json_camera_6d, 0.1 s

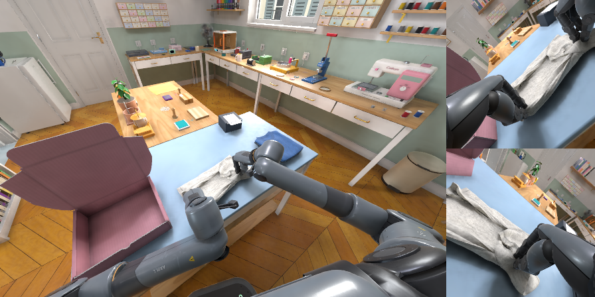R 72 103 676, -3 71 70, -64 -55 53, 0, tips 15 35 125, 24 49 124, 6 52 125, -13 48 121. L -87 219 554, -4 70 71, 48 64 -60, 0, tips 16 -38 124, 24 -51 125, 6 -52 125, -13 -47 121. Base. Head -14 43. Camera 579, 0 -73 -68
{"right": {"position": [0.072, 0.103, 0.676], "rotation": [-0.767, 0.431, -0.476, -0.641, -0.552, 0.534], "gripper": 0.000, "thumb": [0.015, 0.035, 0.125], "index": [0.024, 0.049, 0.124], "middle": [0.006, 0.052, 0.125], "ring": [-0.013, 0.048, 0.121]}, "left": {"position": [-0.087, 0.219, 0.554], "rotation": [0.877, -0.318, 0.361, 0.479, 0.638, -0.603], "gripper": 0.000, "thumb": [0.016, -0.038, 0.124], "index": [0.024, -0.051, 0.125], "middle": [0.006, -0.052, 0.125], "ring": [-0.013, -0.047, 0.121]}, "base": [0.000, 0.000, 0.000], "head": [-0.250, 0.750]}

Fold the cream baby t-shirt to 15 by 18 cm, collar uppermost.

{"right": {"position": [0.071, 0.097, 0.671], "rotation": [-0.767, 0.431, -0.476, -0.641, -0.552, 0.533], "gripper": 0.000, "thumb": [0.019, 0.061, 0.115], "index": [0.023, 0.037, 0.119], "middle": [0.006, 0.045, 0.121], "ring": [-0.013, 0.049, 0.121]}, "left": {"position": [-0.088, 0.214, 0.548], "rotation": [0.881, -0.316, 0.354, 0.473, 0.644, -0.602], "gripper": 0.000, "thumb": [0.021, -0.067, 0.111], "index": [0.022, -0.034, 0.118], "middle": [0.006, -0.044, 0.120], "ring": [-0.012, -0.048, 0.121]}, "base": [0.000, 0.000, 0.000], "head": [-0.248, 0.749]}
